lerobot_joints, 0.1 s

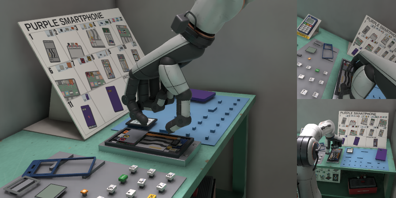R joints -5 -5 114 -16 42 10, 598 64 826, -2 12 -99, 98 -18 -4, 30, tips 23 29 162, 24 97 157, 9 62 106, -14 57 94, -31 56 84. Torso joints 238. Base. Camera 281 654 1098, 47 -83 -30, -88 -47 -5
{"j1.pos": -4.9, "j2.pos": -4.8, "j3.pos": 113.8, "j4.pos": -16.3, "j5.pos": 42.0, "j6.pos": 9.8, "grip.pos": 22, "thumb_x.pos": 22.6, "thumb_y.pos": 28.6, "thumb_z.pos": 161.5, "index_x.pos": 23.7, "index_y.pos": 96.9, "index_z.pos": 157.3, "middle_x.pos": 8.7, "middle_y.pos": 62.0, "middle_z.pos": 105.7, "ring_x.pos": -14.1, "ring_y.pos": 57.1, "ring_z.pos": 93.6, "little_x.pos": -30.6, "little_y.pos": 55.7, "little_z.pos": 84.5, "t1.pos": 238.4, "forward.pos": 0.0, "left.pos": 0.0, "turn_left.pos": 0.0}

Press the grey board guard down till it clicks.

{"j1.pos": -4.0, "j2.pos": -4.1, "j3.pos": 113.2, "j4.pos": -14.3, "j5.pos": 41.0, "j6.pos": 7.8, "grip.pos": 14, "thumb_x.pos": 23.5, "thumb_y.pos": 36.8, "thumb_z.pos": 154.6, "index_x.pos": 24.7, "index_y.pos": 85.9, "index_z.pos": 156.3, "middle_x.pos": 8.7, "middle_y.pos": 62.0, "middle_z.pos": 105.5, "ring_x.pos": -13.4, "ring_y.pos": 57.1, "ring_z.pos": 94.0, "little_x.pos": -29.7, "little_y.pos": 55.3, "little_z.pos": 85.0, "t1.pos": 238.4, "forward.pos": -0.1, "left.pos": 0.0, "turn_left.pos": 0.0}
